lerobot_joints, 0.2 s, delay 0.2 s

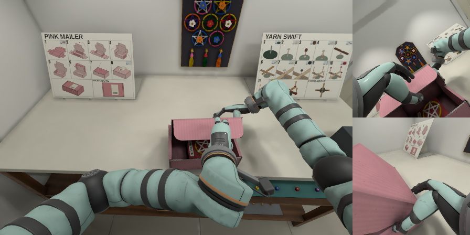R joints 61 35 -22 51 128 -107 21, 578 -174 848, -59 43 -68, 71 68 -18, 81, tips 13 -9 102, 17 82 106, 3 90 105. L joints 63 4 -60 116 29 -131 124, 443 -123 968, 52 -25 -81, -84 -2 -53, 40, tips 13 -13 105, 18 -65 105, 4 -66 105. Torso joints 196. Base. Head 0 35. Camera 177 -1 1317, 70 0 -72, 0 -100 0
{"right_j1.pos": 60.8, "right_j2.pos": 35.1, "right_j3.pos": -21.9, "right_j4.pos": 51.2, "right_j5.pos": 127.9, "right_j6.pos": -106.9, "right_j7.pos": 20.8, "right_grip.pos": 100, "right_thumb_x.pos": 13.5, "right_thumb_y.pos": -9.0, "right_thumb_z.pos": 102.1, "right_index_x.pos": 17.4, "right_index_y.pos": 82.5, "right_index_z.pos": 105.7, "right_middle_x.pos": 3.2, "right_middle_y.pos": 89.9, "right_middle_z.pos": 105.2, "left_j1.pos": 63.3, "left_j2.pos": 4.2, "left_j3.pos": -60.2, "left_j4.pos": 116.1, "left_j5.pos": 29.4, "left_j6.pos": -130.9, "left_j7.pos": 124.1, "left_grip.pos": 50, "left_thumb_x.pos": 12.6, "left_thumb_y.pos": -12.9, "left_thumb_z.pos": 104.6, "left_index_x.pos": 18.1, "left_index_y.pos": -65.3, "left_index_z.pos": 104.9, "left_middle_x.pos": 3.7, "left_middle_y.pos": -65.9, "left_middle_z.pos": 105.4, "t1.pos": 196.3, "forward.pos": 0.0, "left.pos": 0.0, "turn_left.pos": 0.0, "pan.pos": 0.0, "tilt.pos": 35.2}

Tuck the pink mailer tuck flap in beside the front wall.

{"right_j1.pos": 60.6, "right_j2.pos": 35.0, "right_j3.pos": -21.8, "right_j4.pos": 51.2, "right_j5.pos": 127.9, "right_j6.pos": -106.9, "right_j7.pos": 20.3, "right_grip.pos": 84, "right_thumb_x.pos": 8.8, "right_thumb_y.pos": -5.0, "right_thumb_z.pos": 102.4, "right_index_x.pos": 17.1, "right_index_y.pos": 74.0, "right_index_z.pos": 107.6, "right_middle_x.pos": 3.3, "right_middle_y.pos": 90.1, "right_middle_z.pos": 104.8, "left_j1.pos": 67.1, "left_j2.pos": 7.2, "left_j3.pos": -59.9, "left_j4.pos": 111.8, "left_j5.pos": 28.9, "left_j6.pos": -126.7, "left_j7.pos": 122.4, "left_grip.pos": 50, "left_thumb_x.pos": 12.8, "left_thumb_y.pos": -13.0, "left_thumb_z.pos": 103.9, "left_index_x.pos": 18.1, "left_index_y.pos": -65.4, "left_index_z.pos": 104.9, "left_middle_x.pos": 3.3, "left_middle_y.pos": -66.1, "left_middle_z.pos": 105.4, "t1.pos": 196.3, "forward.pos": 0.0, "left.pos": 0.0, "turn_left.pos": 0.0, "pan.pos": 0.0, "tilt.pos": 35.2}
